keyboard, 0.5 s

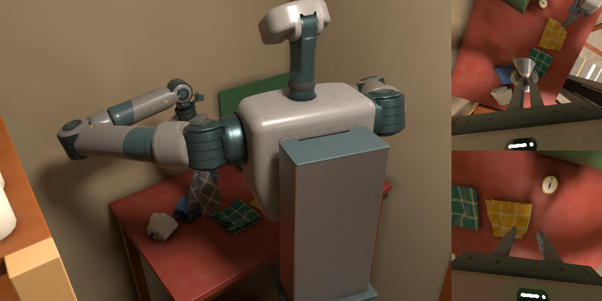R 176 893 1291, 7 99 -10, 83 0 56, 56. L -140 718 1194, 17 99 1, 90 -15 -40, 13. Base. Camera 980, -4 50 86, 100 7 0

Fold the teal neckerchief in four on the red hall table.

L> d11 r7 w33 i3 e8 x7
